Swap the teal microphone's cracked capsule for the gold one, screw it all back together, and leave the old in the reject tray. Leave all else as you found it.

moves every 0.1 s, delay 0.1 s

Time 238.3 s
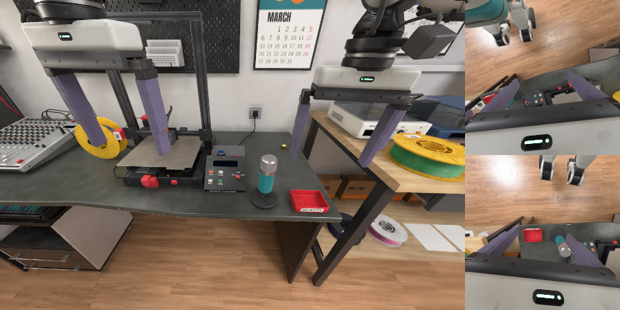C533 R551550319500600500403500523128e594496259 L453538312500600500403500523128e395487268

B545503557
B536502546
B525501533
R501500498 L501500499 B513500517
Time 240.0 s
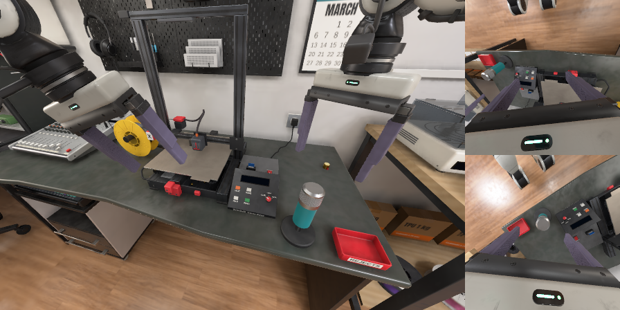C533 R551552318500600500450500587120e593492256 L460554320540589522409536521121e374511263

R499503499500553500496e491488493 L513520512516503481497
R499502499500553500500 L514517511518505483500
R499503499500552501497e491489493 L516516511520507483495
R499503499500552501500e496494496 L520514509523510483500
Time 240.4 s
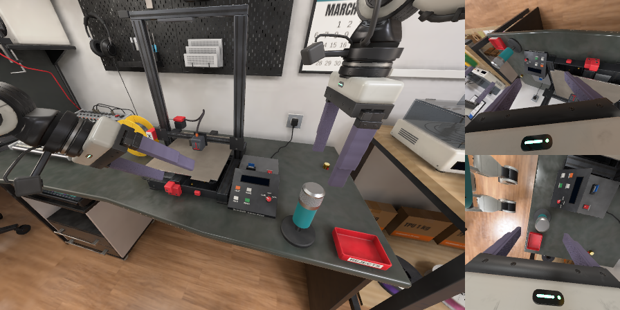C533 R551553318500600500518500598113e589487254 L466562324562569537422553533116e365543257

R499503499500553500497e500499499 L523513507525513484497
R499504499500553500500e501501500 L525510505525514487500
R499503498500552500497e501500500 L526507502523514491496
R499503498500552500500e501500500 L529505498521514495500
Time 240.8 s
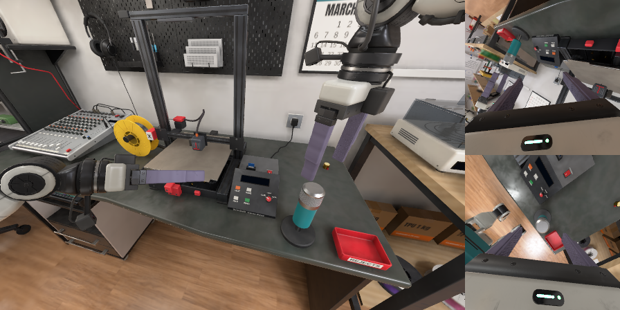C533 R550554317500600500584500554107e588486253 L475568328583536543444552564108e368568249

R499503499500553500497e500499500 L533504495520514497496
R499503499500553500500e501502501 L537503492518515500500
R499503499500552500497e500501500 L541503489516514504497
R500504498499552500500e500500500 L543504488513511507500
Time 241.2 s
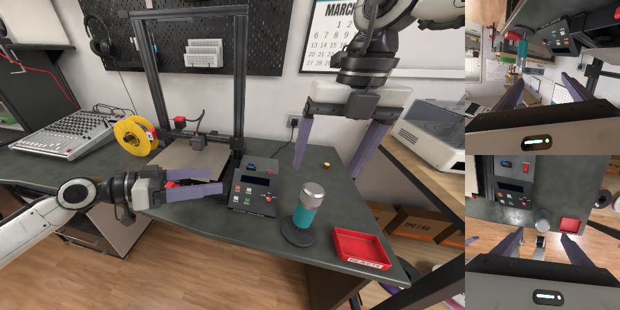C533 R550556317500600500594500467101e589486252 L492570326594516529467528590100e376582256

R499503498500553500497e499498499 L544505487510509509497
R499503499500553500500e501500500 L545506486507507511500e530507540
R500503499500552500497e501501501 L546508486504504513497e538508543
R500503499500552500500e501501501 L548509485502501516500e549507546
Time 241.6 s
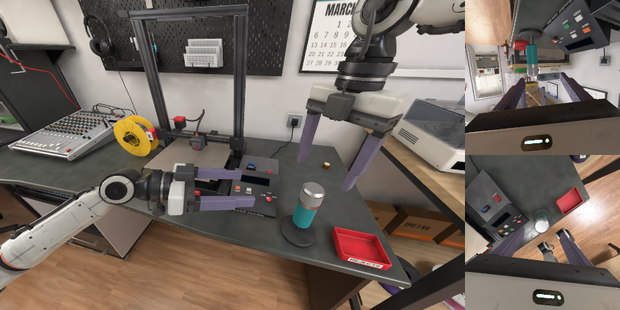C533 R549557316500600500542500409095e589486252 L512572320596523518479509597094e388586273

R499503499500551500500e499499500 L548510486501499517500
R499503499500543500500 L539508489501497515500
R500502499500532500500 L528506492500497511500
R499500499500517500500 L514503496499498506500
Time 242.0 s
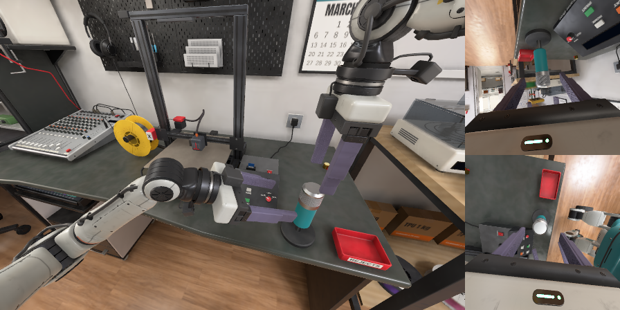C533 R549559316500600500469500405092e588485252 L532576313588543519478501598091e411588291

R499500500500505500497
R500500500500500500497
R500500500500500500497
hold
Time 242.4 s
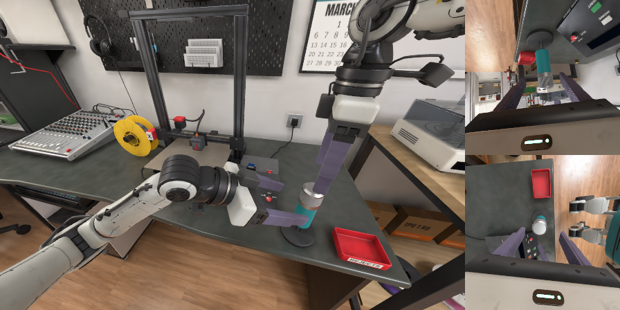C533 R549559315500600500455500411092e587484251 L536577312585548520477500597091e417587294

hold
hold
R501507502500503500500 L509508505
R502515504500507500491 L518516509500500500489
R503523505499510500500 L526523510
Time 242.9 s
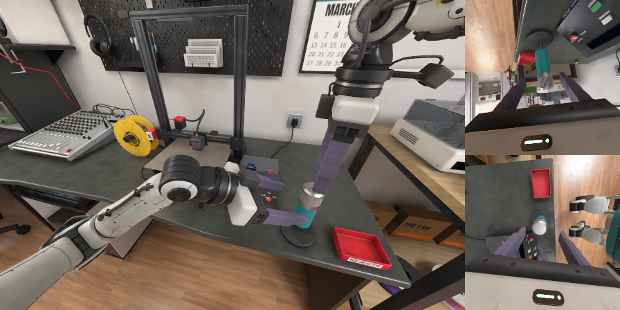C533 R549560316500600500453500412089e587484251 L537578313585548520477500597091e418588294

R502528505500510500489 L529526509500500500481
R501530503 L527526507
R500528501500501501495 L522523506501500500479
R500522500 L517517504
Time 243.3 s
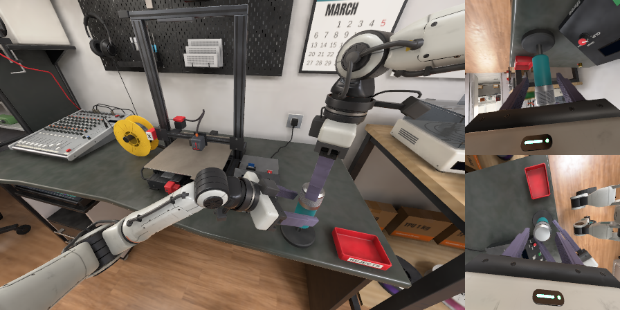C533 R550572318500600500442500418069e587487255 L549589317585548520477501597072e426592293

R500516500 L513512503
R500508500 L507506502
hold
L499500500
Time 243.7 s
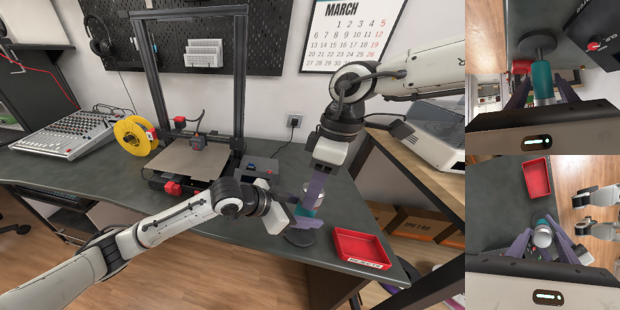C533 R550579318500600500442499418064e587489257 L555594318585548520477500597064e431594292

R500500500500500500473 L499500500500500500470
hold
hold
hold
hold
